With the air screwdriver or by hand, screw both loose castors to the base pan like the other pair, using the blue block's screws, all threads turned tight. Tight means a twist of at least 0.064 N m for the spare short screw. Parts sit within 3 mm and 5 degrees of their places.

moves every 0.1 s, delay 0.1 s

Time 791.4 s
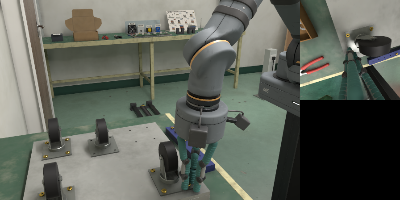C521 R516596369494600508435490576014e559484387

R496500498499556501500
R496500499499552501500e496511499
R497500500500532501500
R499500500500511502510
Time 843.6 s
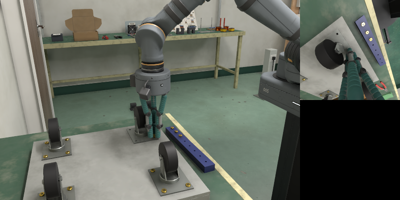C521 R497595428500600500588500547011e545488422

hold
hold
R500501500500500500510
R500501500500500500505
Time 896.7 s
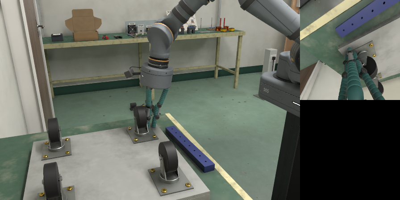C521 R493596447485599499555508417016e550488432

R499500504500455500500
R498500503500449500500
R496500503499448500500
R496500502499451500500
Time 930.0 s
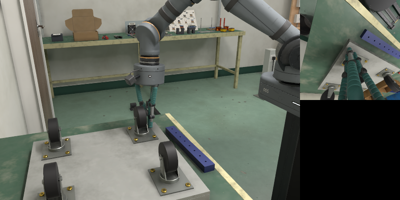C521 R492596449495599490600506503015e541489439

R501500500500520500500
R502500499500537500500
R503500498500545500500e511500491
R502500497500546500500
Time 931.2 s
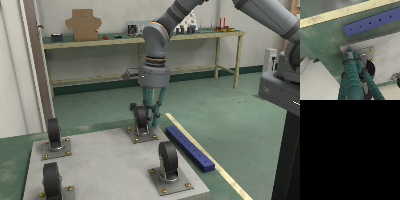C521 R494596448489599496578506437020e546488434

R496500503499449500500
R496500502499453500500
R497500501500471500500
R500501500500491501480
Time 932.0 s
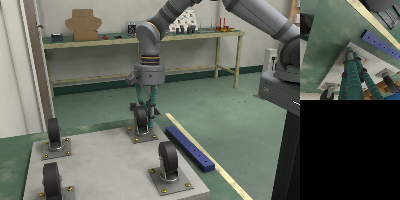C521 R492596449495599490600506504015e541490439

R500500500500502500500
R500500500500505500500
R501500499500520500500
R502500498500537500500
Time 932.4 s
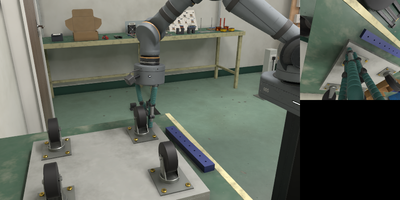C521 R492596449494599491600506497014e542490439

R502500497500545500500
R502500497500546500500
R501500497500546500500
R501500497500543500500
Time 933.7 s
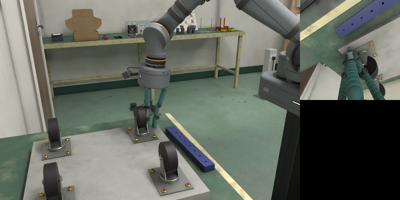C521 R493596447488599500552506415019e547488433

R499500505500453500500
R497500504500452500500
R496500502500452500500
R497500501500456500500
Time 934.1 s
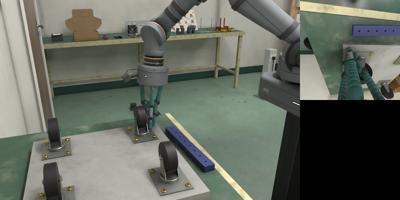C521 R493596449491599493593506464019e544489437

R498501501499473500500
R499501501499491500481
R500501500500500501500
hold
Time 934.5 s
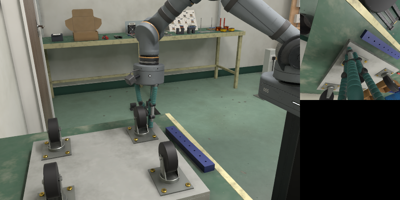C521 R492596449495599490600505506018e541490439

R500500500500502500500
hold
R500500500500502500500
R500500500500505500500
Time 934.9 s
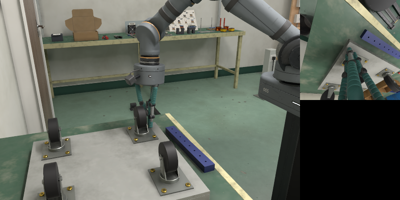C521 R492596449495599490600506503015e541489439

R501500499500520500500
R502500498500536500500
R502500497500544500500
R500500496500546500500e510502489
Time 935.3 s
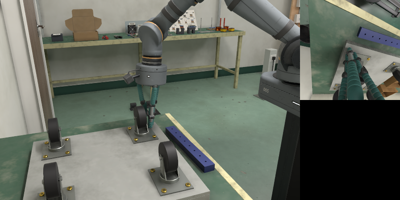C521 R493596449492599492596506474014e544489438

R499500496500546500500
R499500496500543500500
R498500498500527500500
R498500499500507500510
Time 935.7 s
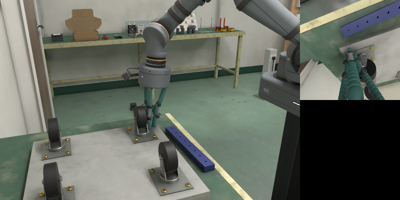C521 R494596447489599499559506420014e547489433

R498500502500485501505
R498500503500467501500
R499500504499456500500
R498500504499451500500
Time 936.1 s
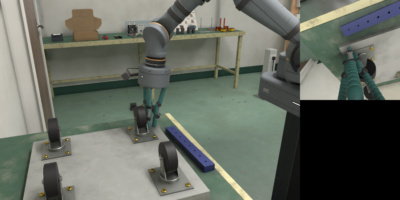C521 R493596448489599498572506431019e547488434

R496500504500450500500
R496500502500453500500
R498501501499471500500
R500501500499490500481
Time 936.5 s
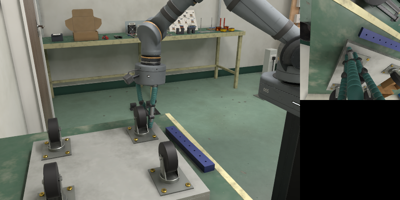C521 R492596449494599491600505497019e542489438

R500500500500500501500
hold
R500500500500502500500
hold
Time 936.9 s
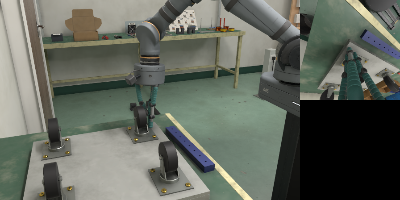C521 R492596449494599490600506504015e541489439

R500500500500501500500
R500500500500505500500
R501500499500521500500
R502500498500537500500
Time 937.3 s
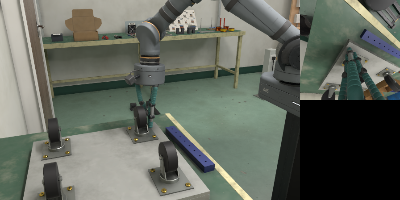C521 R492596449494599490600506500014e541489439

R502500498501544500500e512501489
R502500497500546499500
R501500497500546500500
R501500497500543500500
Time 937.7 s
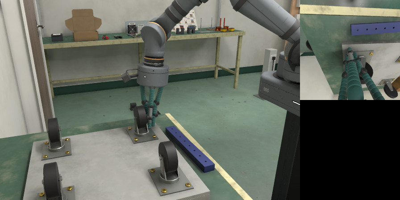C521 R493596448490599496582506443014e546489435

R500500498500527500500
R500500500500510500510
R500500500500502500505
hold
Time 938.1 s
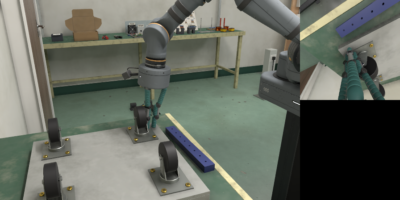C521 R493596447489599500552506415015e547489432

hold
hold
hold
R500500501499484500500
R500500503499469500500
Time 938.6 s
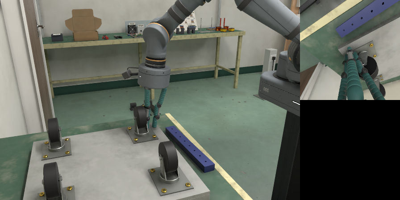C521 R493596447489599500555506416020e547488432

R499500504500464500500
R498500502500466500500
R499500501500479500500
R500501501500493500480
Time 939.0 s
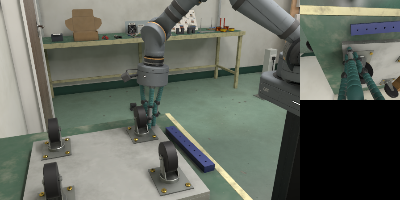C521 R493596448490599494588506453020e545488436

R500501500500500500500
R500501500500502500500
hold
R500500500500502500500
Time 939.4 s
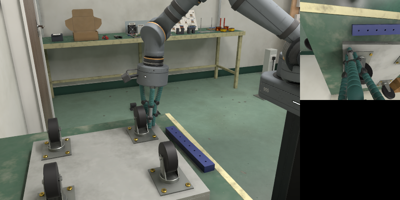C521 R493596448491599494589506454015e545488436

hold
R500500500500504500500
R500500499500515500500
R501500498500526500500
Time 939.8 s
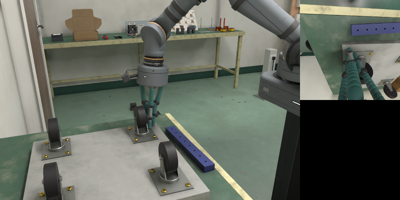C521 R493596448490599495586506448014e545488436

R500500498500531500500
R500500498500530501500
R500500499500519501500
R500500500500507500510
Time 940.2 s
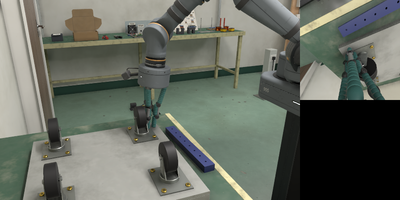C521 R493596447489599499557506418014e547488433

R499500500500501500505
hold
hold
hold
hold
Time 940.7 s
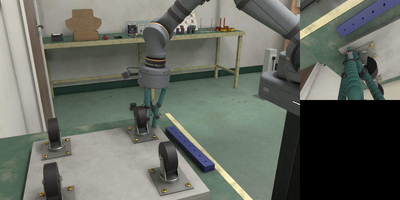C521 R493596447488599500554506416019e547488433

R500500502500482499500
R500500503500463499500e495504508
R498500504500456500500
R498500502500459500500
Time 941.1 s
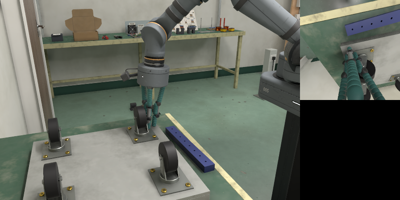C521 R493596448490599497575505434019e546488434

R499501501500475500500
R499501500500492500481
R500500500500500500500
R500500500500502500500
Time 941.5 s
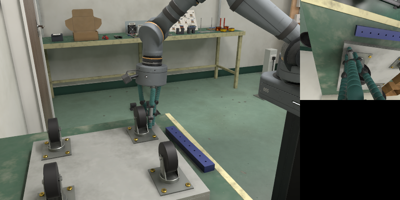C521 R493596448492599494594505467017e544489436

hold
R500500500500502500500
hold
R500500501500502500500
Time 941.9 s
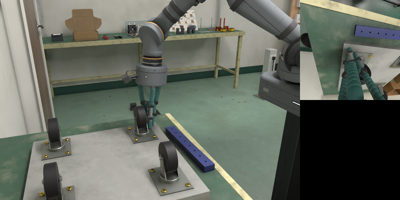C521 R493596448492599494594505465015e544489436

R500500500500505500500
R501500500500508500500
R501500500500509500500
R500500500500509500500
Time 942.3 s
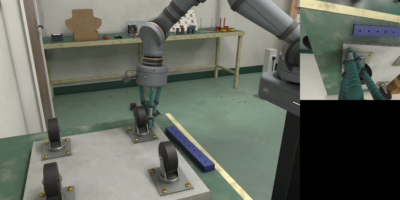C521 R493596448491599494590505458014e544489436

R500500500500507500500
R500500500500505500500
R500500500500505500500
R500500500500505500500
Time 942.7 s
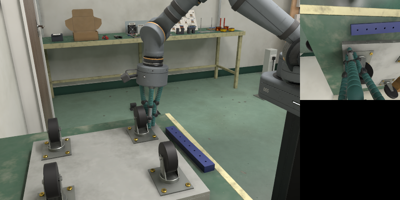C521 R493596448491599495586505449014e545489435

R500500500500504500500
R500500500500503500500
hold
hold
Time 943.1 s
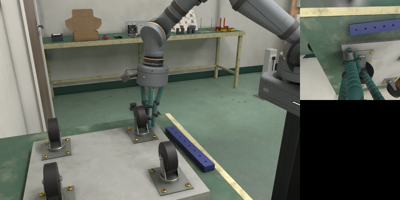C521 R493596448491599495584505446014e545489435

R500500500500501500510
R500500500500501500505
hold
hold
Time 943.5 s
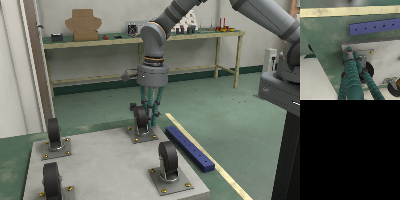C521 R493596448491599495583505445019e545489435

R500500500500502500500
R500500499500511500500
R501500498500520500500
R501500498500524500500
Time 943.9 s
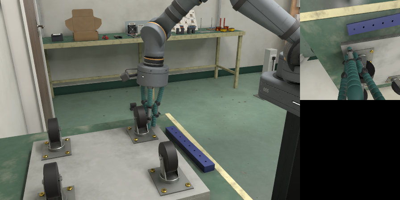C521 R493596448490599496576505436020e545489435

R500500498500523500500
R500500499500514500500
R500500500500505500500
hold
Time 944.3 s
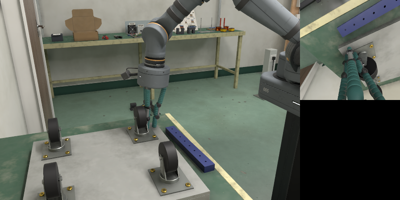C521 R493596447490599499557505418020e547488433

hold
hold
R500497500
R501493500
R502484500501498500500
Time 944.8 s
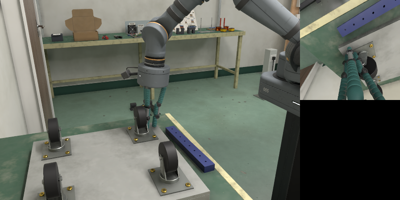C521 R493595447490599499556505418019e547488433

R502474499501494500500
R502465495502484500500
R501460492503473499500
R500463489505463499500
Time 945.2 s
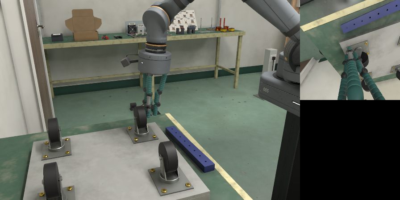C521 R494583446489599500570507429020e551482431

R498470488505455499500
R497480486505452499500
R496490486506451499500
R495497485506451498500e497502492
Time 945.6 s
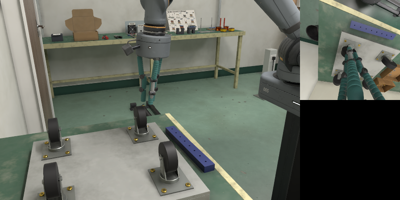C521 R494572441490599501597510480020e554476427

R494499486505451498500e495503494
R495500485505451498500e494501494
R495500486505451498500e494500494
R495501486505451498500e494501494
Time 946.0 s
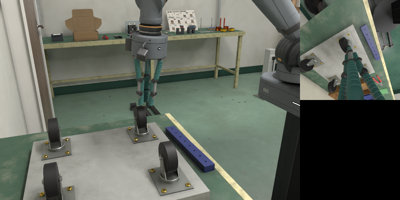C521 R491571434491600503580505560020e553477424

R494500486505451497500
R495500486505451497500
R495501486504451497500
R495502486504451497500
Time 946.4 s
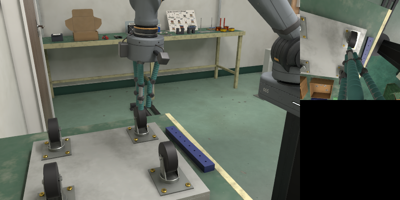C521 R489571428493600505518496598020e550477422

R494505487504452497500
R494514489504456497500
R495523491503462497500
R495531494502473498500
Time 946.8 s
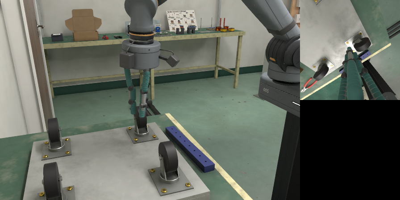C521 R486575422493600507451491586020e546478420

R496534498501485499500
R498530500500494500500
R499523501
R499514502
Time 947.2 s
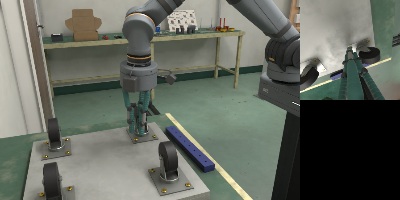C521 R485589421494600507434491574020e540483419

R499507501
R500503500
hold
hold
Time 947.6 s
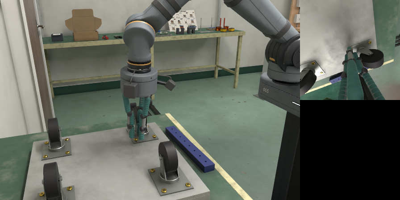C521 R485592422494600507434490574020e538485419

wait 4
R500503500
R500507500500499500500
R500508500
R500506500
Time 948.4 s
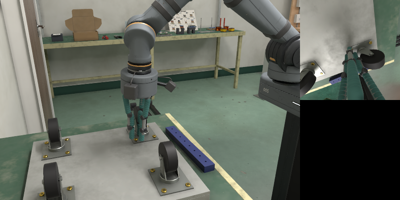C521 R484593422493600507434490574020e538486419

R500504500500499500500
R500504500
R500503500500499500500
R500502500e502504498
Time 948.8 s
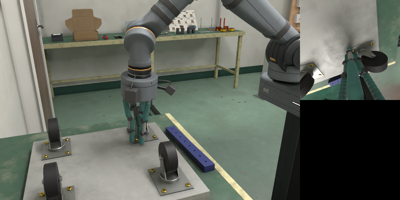C521 R484596422493600507433490573020e537487419

hold
R500500500500501500480
hold
R499500501500502500500
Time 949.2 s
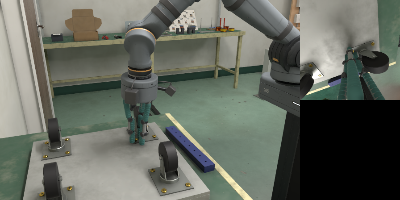C521 R485596422493600507432491573019e537488418

R500500500500502500500
R500500500500506500500
R498500499500525500500
R497500498500545500500
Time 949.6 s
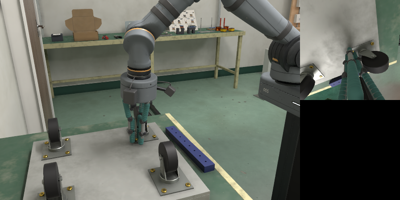C521 R484596422494600507437491577015e537488418

R496500499500554500500
R496500499500555500500
R496500500500556501500
R496500501500556501500
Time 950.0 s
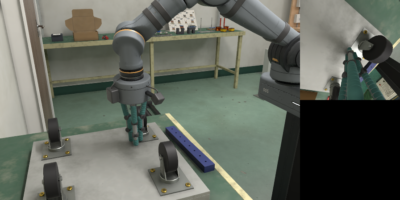C521 R483596421502600510505490599014e533493417

R496500502500556501500
R497500503501556501500
R497500503501556501500
R498500503501552501500e499510505
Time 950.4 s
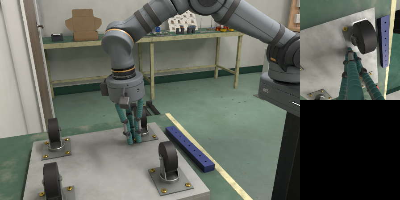C521 R481596422508600506578490561014e529498419

R499500502501532501500
R499500501501511501510
R499500500501502500505
R500500500500500500500
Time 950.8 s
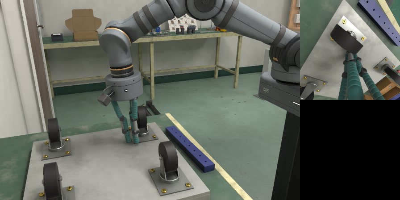C521 R481596423509600501598491516016e528501421

hold
hold
hold
hold
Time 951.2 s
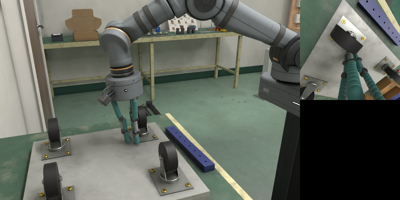C521 R481596423509600501598491516020e528501421

R500500498500476500500
R501500496500452500500
R502500496500443500500
R503500497500443500500
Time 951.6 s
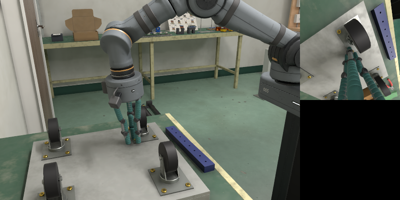C521 R481596422508600505580491559020e529499419

R504500498500444500500
R505500498500444500500
R505500499500443500500
R505499500500443500500
